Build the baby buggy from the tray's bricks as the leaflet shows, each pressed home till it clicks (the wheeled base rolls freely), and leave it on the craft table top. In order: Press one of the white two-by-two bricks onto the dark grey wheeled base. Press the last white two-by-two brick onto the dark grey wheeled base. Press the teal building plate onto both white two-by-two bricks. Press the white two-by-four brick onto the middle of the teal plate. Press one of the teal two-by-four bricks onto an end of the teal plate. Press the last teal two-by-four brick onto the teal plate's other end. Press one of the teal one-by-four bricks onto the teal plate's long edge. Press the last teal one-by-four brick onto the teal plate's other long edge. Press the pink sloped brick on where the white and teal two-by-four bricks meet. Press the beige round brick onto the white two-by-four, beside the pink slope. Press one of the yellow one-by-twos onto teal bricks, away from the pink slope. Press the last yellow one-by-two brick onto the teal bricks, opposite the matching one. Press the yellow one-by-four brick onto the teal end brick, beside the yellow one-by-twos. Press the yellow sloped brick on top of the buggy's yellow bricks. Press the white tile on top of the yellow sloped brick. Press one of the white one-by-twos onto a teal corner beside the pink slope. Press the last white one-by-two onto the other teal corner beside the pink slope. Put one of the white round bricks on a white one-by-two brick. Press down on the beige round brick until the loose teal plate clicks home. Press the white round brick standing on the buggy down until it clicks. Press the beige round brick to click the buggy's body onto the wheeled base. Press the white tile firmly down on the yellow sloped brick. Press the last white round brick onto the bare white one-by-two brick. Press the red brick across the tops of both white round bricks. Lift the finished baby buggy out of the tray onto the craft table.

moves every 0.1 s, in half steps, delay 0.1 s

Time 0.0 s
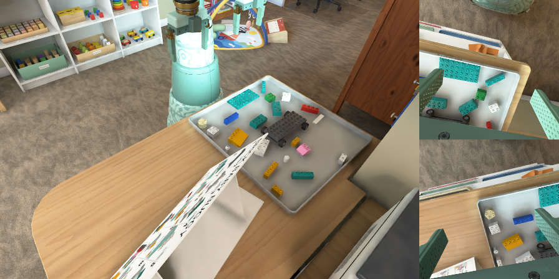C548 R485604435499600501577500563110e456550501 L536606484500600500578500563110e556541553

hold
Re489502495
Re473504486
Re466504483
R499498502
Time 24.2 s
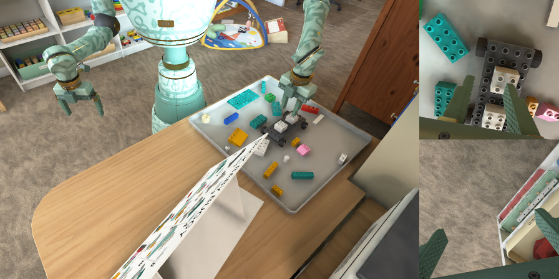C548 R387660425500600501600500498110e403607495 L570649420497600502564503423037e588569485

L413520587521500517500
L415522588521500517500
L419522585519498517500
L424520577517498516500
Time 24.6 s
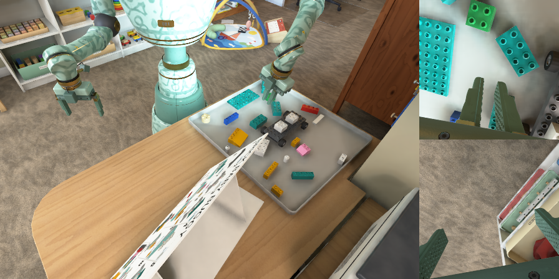C548 R387660425500600501600500498110e403607495 L553652438487598515563520425015e589570489

L437516562514500513500
L450514551511500509500
L466512535
L478510521
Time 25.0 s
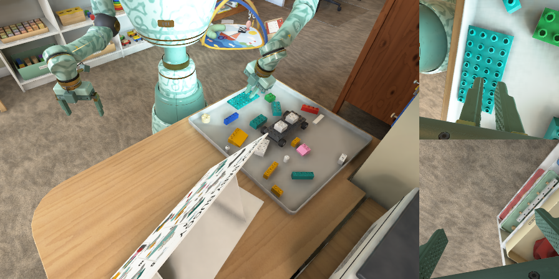C548 R387660425500600501600500498110e403607495 L539656452478594525561533428015e588573492

L489506511
hold
hold
hold
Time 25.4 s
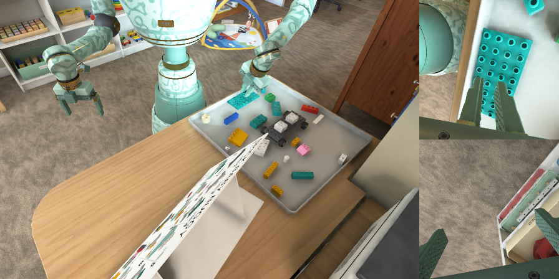C548 R387660425500600501600500498110e403607495 L536657454478594525561534428015e587574493

L500510500
L500520500
L500522500502498501500
L500516500
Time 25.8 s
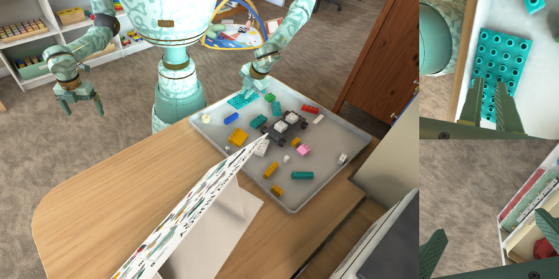C548 R387660425500600501600500498110e403607495 L537660454478594526561534428015e586575493

L502508496
L506502492
L513502486
L517502481
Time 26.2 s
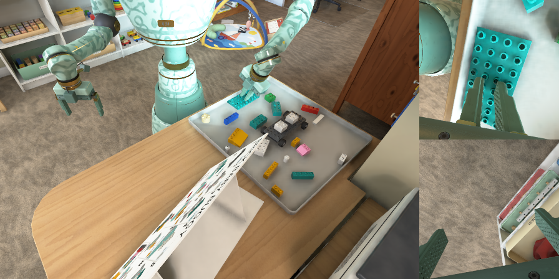C548 R387660425500600501600500498110e403607495 L537662453477594526561535429015e585576492

L519502482
L516500483
L511494489
L506488496496500498500e504496506
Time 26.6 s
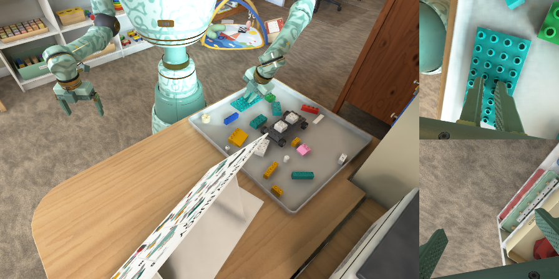C548 R387660425500600501600500498110e403608495 L540661450477594526561535429015e585576491

L502490501489500491500
L499496502481500483540
L497500503476500479540
L497500501474500478540
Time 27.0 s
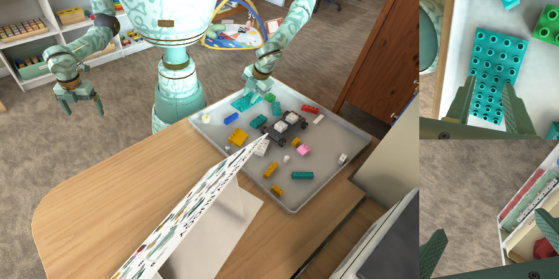C548 R387660425500600501600500498110e403607495 L540660450485597517564523426049e586575493

L499500502476500479523
L499500502479500483500
L497500501486500487500
hold
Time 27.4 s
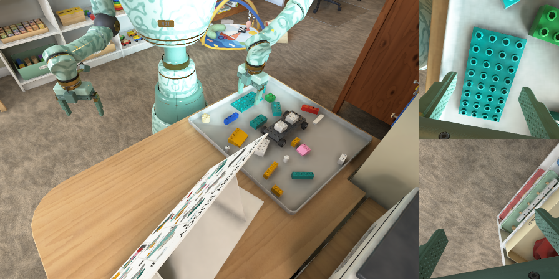C548 R387660425500600501600500498110e403607495 L540660450498600501565502424078e587575497

L500500500
hold
hold
hold
L499510502
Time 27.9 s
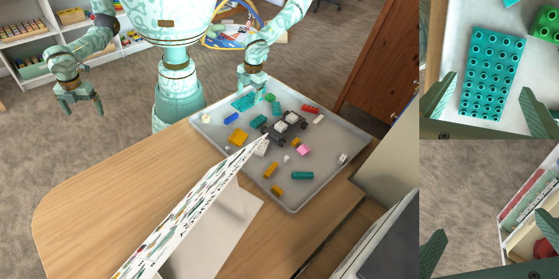C548 R387660425500600501600500498110e403607495 L540660450500600500565500424078e587576497

L499520502
L497522501502500501500
L498518499
L500510500
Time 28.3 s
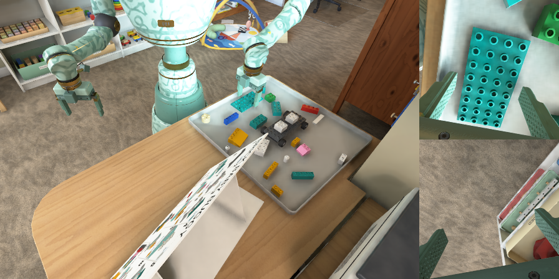C548 R387660425500600501600500498110e403607495 L540664450499600500565501424078e585577497

L500504500500500500473
hold
hold
hold
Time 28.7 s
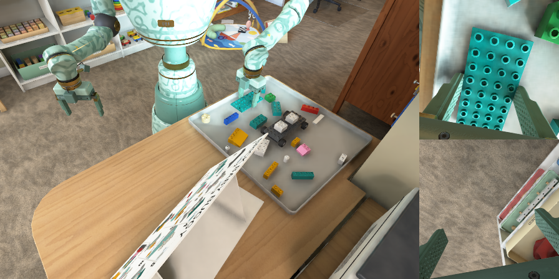C548 R387660425500600501600500498110e403607495 L540665450499600501565501424063e585578497

L500496500
L500482500
L504464495
L519450475
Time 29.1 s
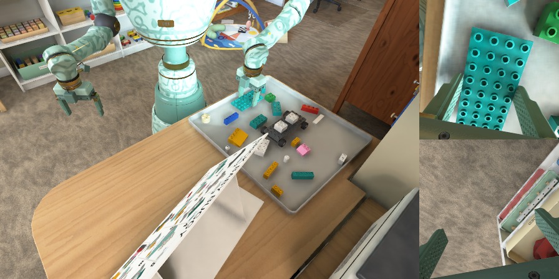C548 R387660425500600501600500498110e403607495 L540663450499600501565501424063e585578497

L535444452
L552450429500502500500
L560460415
L563470412
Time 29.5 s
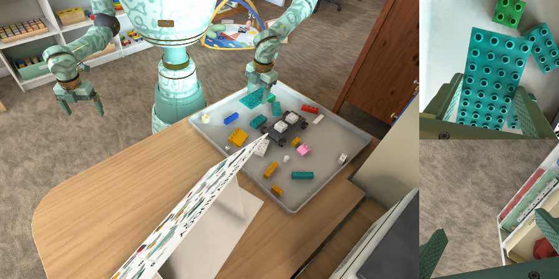C548 R387660425500600501600500498110e403607495 L550651436499600501564501424063e589570491

L559478416498502499500
L552488429
L541494444
L528502460
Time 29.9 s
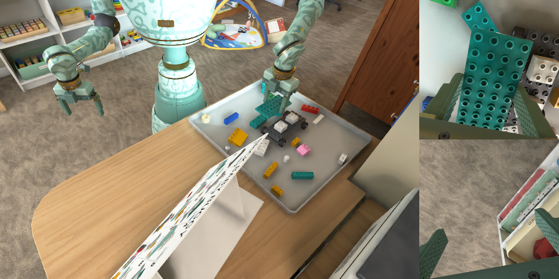C548 R387660425500600501600500498110e403607495 L560648422499600500564501423063e588570486

L517506475
L509506489
hold
hold
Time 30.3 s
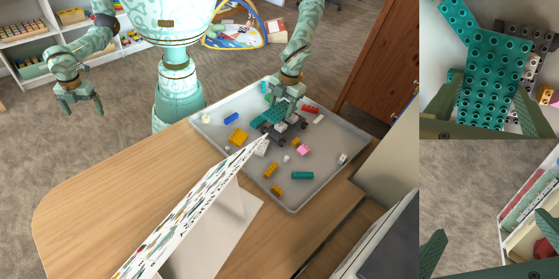C548 R387660425500600501600500498110e403607495 L563649417499600500564500423063e586572482

hold
hold
L508500492
L516500483502498501500
L522500474
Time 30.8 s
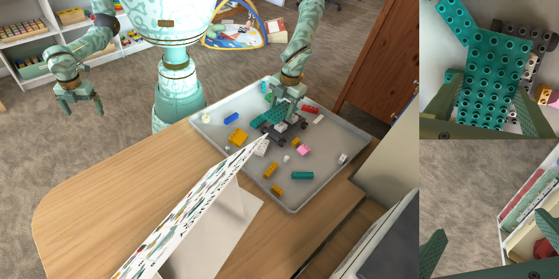C548 R387660425500600501600500498110e403607495 L564650416499600500564501423063e585572481

L522502473500498500500
L518504477500498500500
L513506484
L508506492
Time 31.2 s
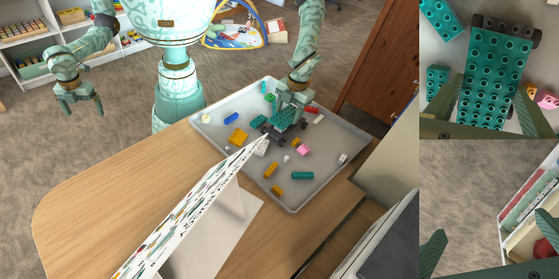C548 R387660425500600501600500498110e403607495 L568650411499600501565502424063e583573478

L503506497
L503504497
L504502495
L503506497
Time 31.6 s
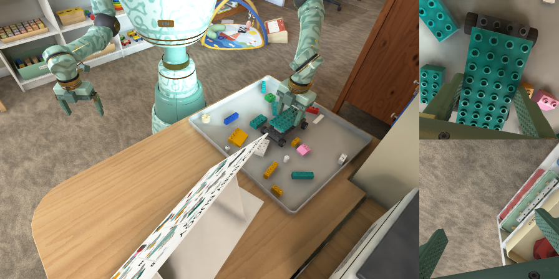C548 R387660425500600501600500498110e403607495 L569651410499600501565501424063e582574477

L500510500
L498516504
L498520504
L498524504
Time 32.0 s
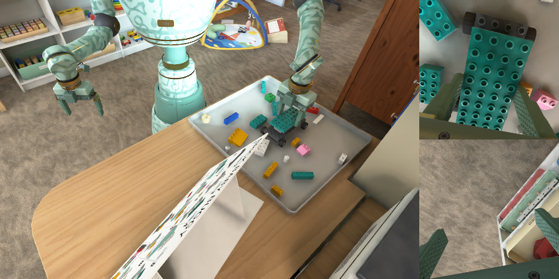C548 R387660425500600501600500498110e403607495 L569651410499600501565501424063e582574477

L498530504
L500534504
L502538505
L501538507
